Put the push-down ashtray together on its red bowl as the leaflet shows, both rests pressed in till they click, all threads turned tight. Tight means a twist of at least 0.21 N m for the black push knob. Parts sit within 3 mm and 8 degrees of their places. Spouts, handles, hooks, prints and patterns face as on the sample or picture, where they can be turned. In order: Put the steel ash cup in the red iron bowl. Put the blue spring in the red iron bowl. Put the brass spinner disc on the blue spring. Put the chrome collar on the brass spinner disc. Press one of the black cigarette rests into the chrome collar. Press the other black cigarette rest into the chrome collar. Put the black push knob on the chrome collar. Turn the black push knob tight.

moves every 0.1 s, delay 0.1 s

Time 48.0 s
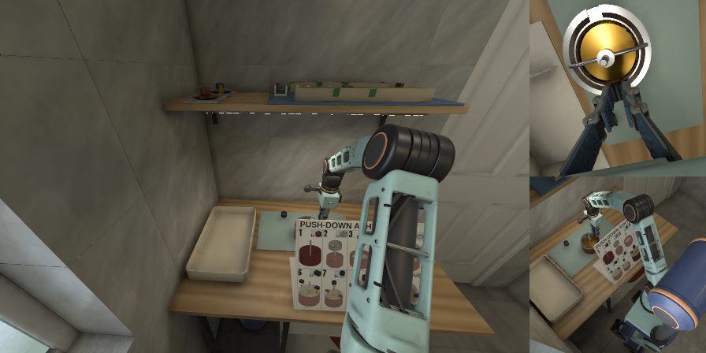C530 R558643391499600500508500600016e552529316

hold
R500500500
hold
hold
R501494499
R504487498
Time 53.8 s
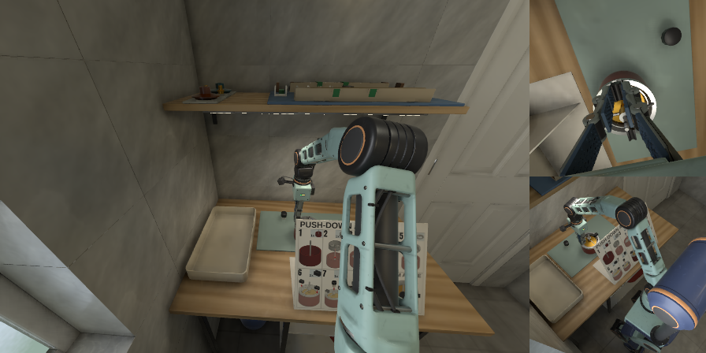C530 R532637393499600499507501600015e541526316

R500512499
R500510500
R500508500
R500507500
R500506500
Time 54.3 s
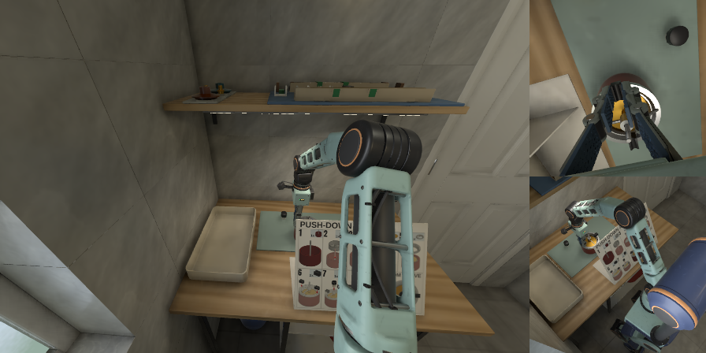C530 R532642392499600499507501600015e541528317

R500505500
R500505500
R500507500
R500510500500500500500
R500513500
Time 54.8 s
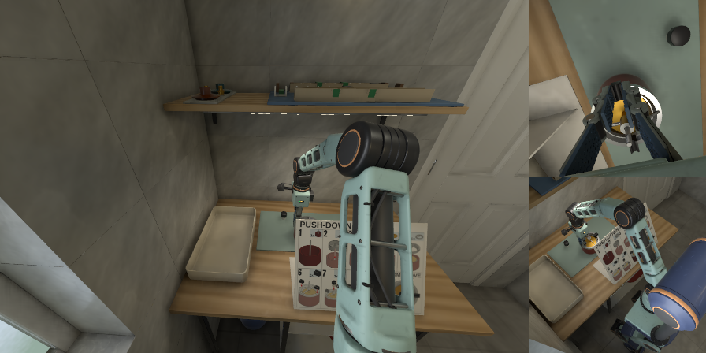C530 R531643393499600500507500600015e541528319

R500515500
R500517500
hold
hold
R500511500
R500505500
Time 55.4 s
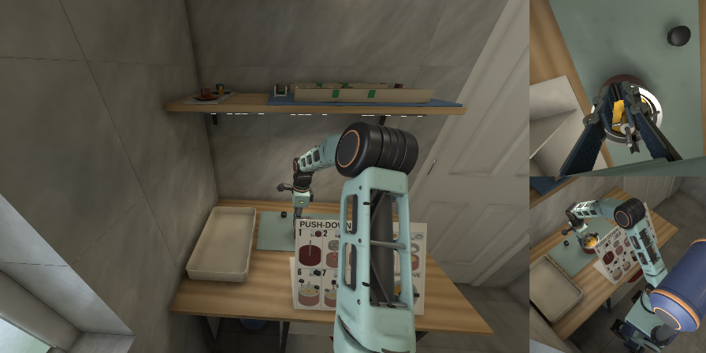C530 R531643393499600500507500600015e541528319

R500503500
R500501500500500500520
hold
hold
hold
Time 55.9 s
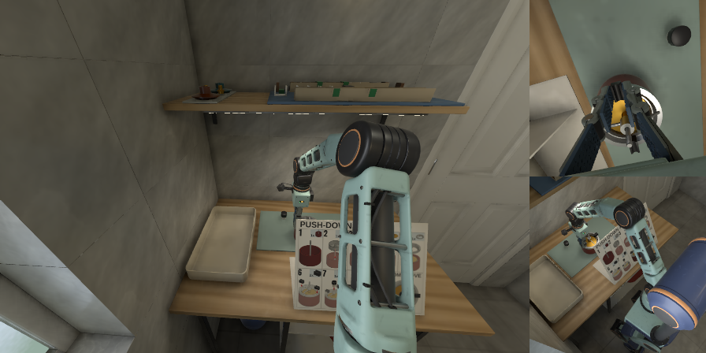C530 R531643393499600500507500600027e541528318

hold
hold
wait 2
R500494500
R500486500
R500475501500497500500
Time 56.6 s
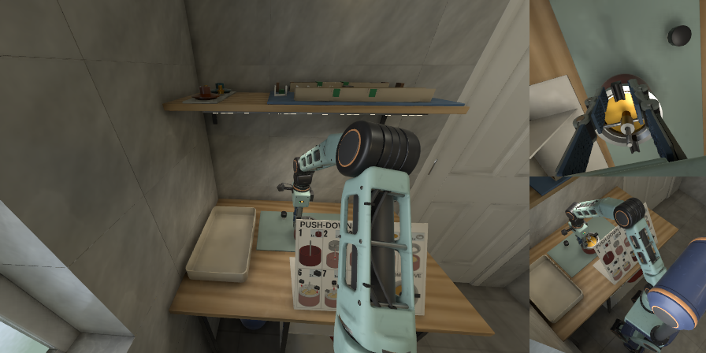C530 R531641392499600500507500600035e541527316

R500468501500492500511
R499468502500487500500
R498473506500484500500
R495491515500482500500
R493508524500481500500
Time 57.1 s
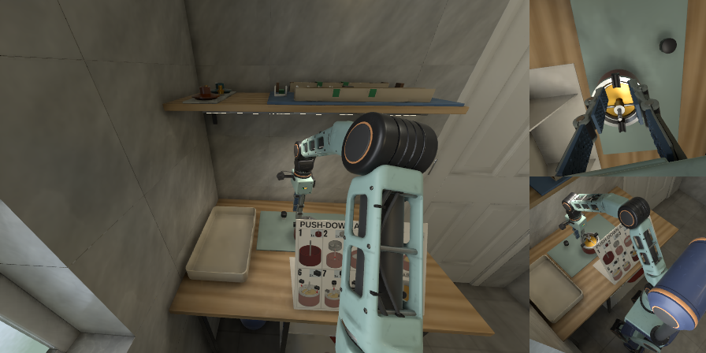C530 R531626395499600500485500599035e541525315

R491516528500481500500
R491516528500482500500
R490516526500482500500
R491518526501481500500
R492519526501481500500
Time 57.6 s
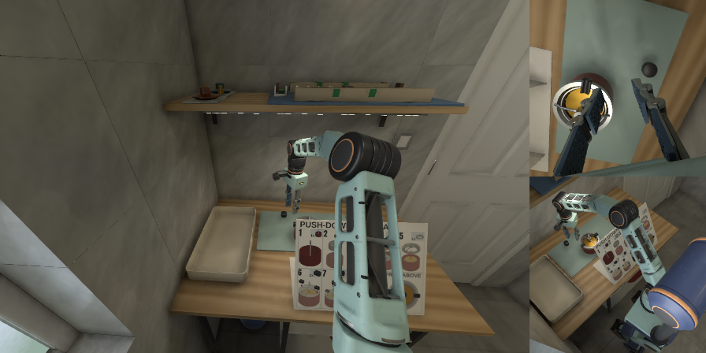C530 R526634409499600499451500587046e541539328

R492520525501481500500
R492523523501481500500
R493523520501483500500
R495520514501488500500
R497516508501493500500
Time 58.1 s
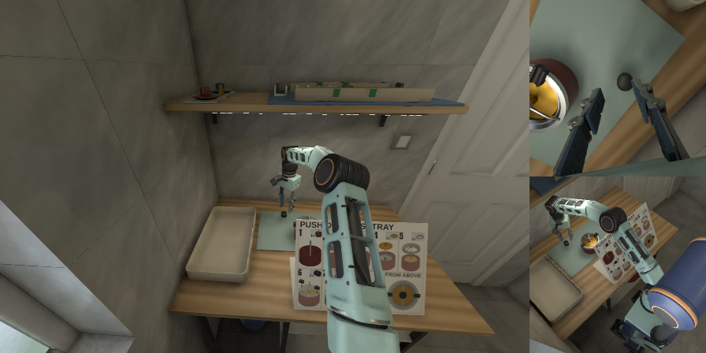C530 R522646421499600499425500566046e539555339

R499508503
hold
hold
R500499500500500500500
hold
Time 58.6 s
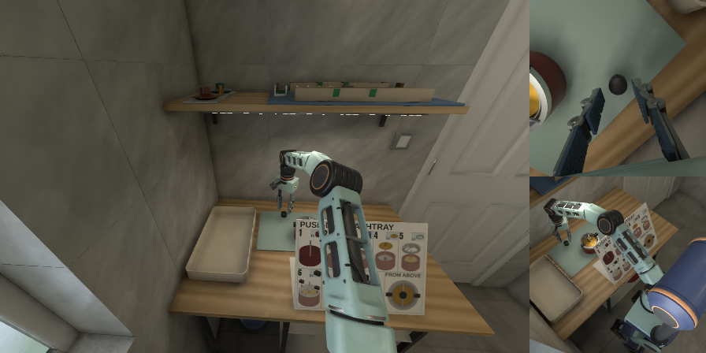C530 R522649423499600500422499563046e539556339

R500500500
R500501500
R500503500
R500506500
R499510500
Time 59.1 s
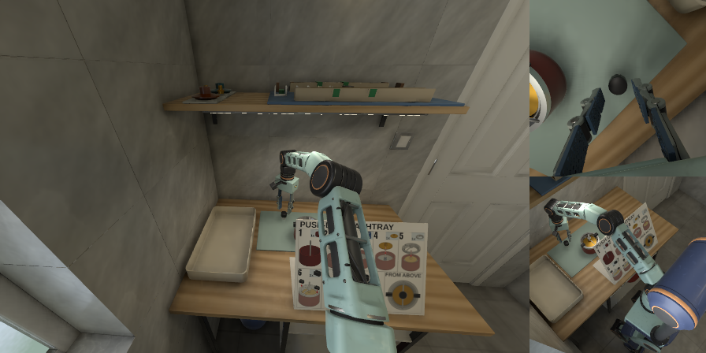C530 R522650423499600500422499563046e539557340

R499513500
R500514500
R500514500
R500511500
R500507500500500500479
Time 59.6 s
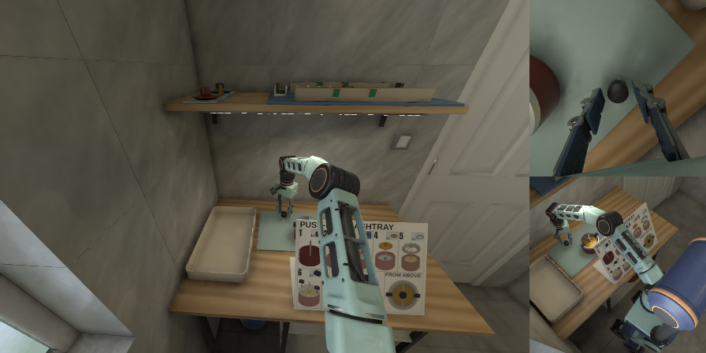C530 R521657423499600500422499563046e539560341

R500504500
hold
hold
hold
R501494500500499500500
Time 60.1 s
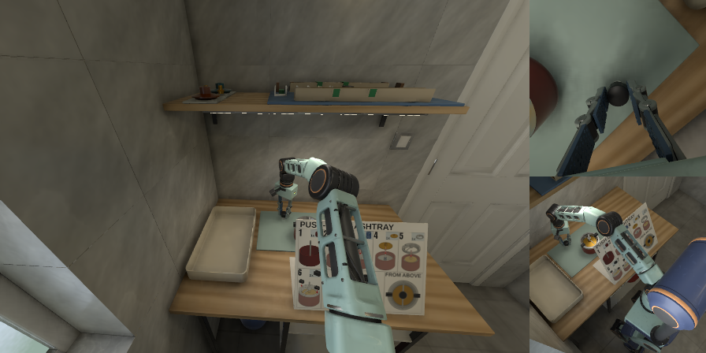C530 R521658423499600500422499563031e539561341

R502485498500497500493
R505472494500492500504
R508462489500487500500
R512456484500483500500
R515456480500482500500
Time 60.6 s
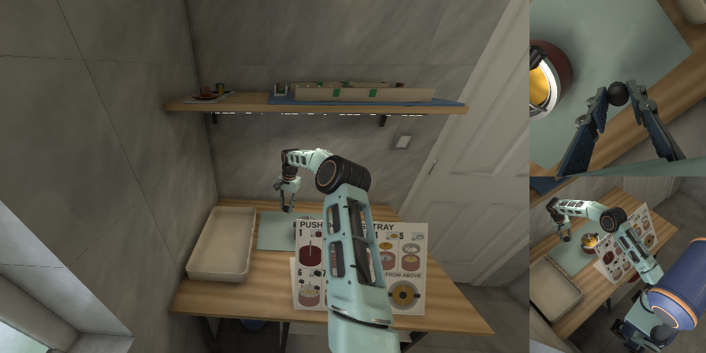C530 R525643418499600500412499547031e543549335

R519457476499481500500
R522462472499481500500
R525468468499482500500
R527473465499482500500
R527484465499483500500
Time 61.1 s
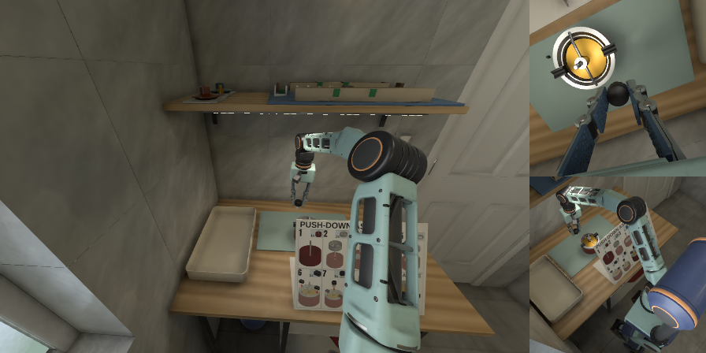C530 R537623402500600501401499514031e552531318

R525494466499484500500
R517504477499489501500e518492483
R509508488499493500500e518502494
R504507497
R500503499
